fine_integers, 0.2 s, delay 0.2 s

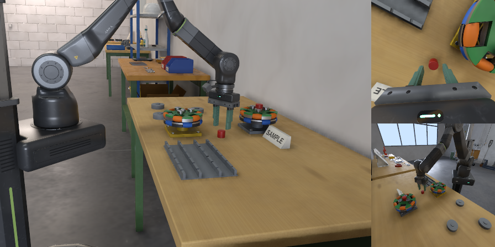R 471 -411 50, 0 0 -100, 16 99 0, 48. Base. Camera -584 -1010 388, 78 57 -27, 59 -80 3
47074,-41148,5002,-2486,-31284,-14,4759,0,0,0

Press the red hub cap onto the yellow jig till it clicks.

47035,-41000,3388,-2493,-31289,-10,4759,-16,-11,-1
